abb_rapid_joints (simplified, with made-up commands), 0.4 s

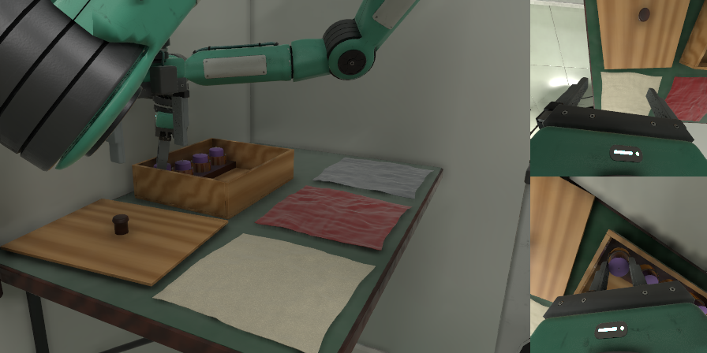R joints 37 4 -44 59 29 -76 -13, 656 -32 75, 12 13 -98, 74 -67 0, 37. L joints 17 41 -42 123 43 -103 53, 407 217 206, 0 0 -100, 0 -100 0, 110. Torso joints 840. Base. Camera -95 666 371, 53 -79 -31, -83 -56 1
T_ROB_R: MoveAbsJ [36.6,3.6,-44.3,59.4,29.1,-75.8,-13.4], v10, fine, tool0;
T_ROB_R: g_MoveTo 36.9;
T_ROB_L: MoveAbsJ [17.1,40.7,-42.1,123.1,42.6,-103.1,53.5], v10, fine, tool0;
T_ROB_L: g_MoveTo 110.0;
Set_torso [839.8];
Set_base [0.0,0.0,0.0];

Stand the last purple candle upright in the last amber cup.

T_ROB_R: MoveAbsJ [36.5,3.1,-44.3,57.4,29.0,-74.2,-14.0], v30, fine, tool0;
T_ROB_R: g_MoveTo 34.9;
Set_base [0.1,0.2,0.0];
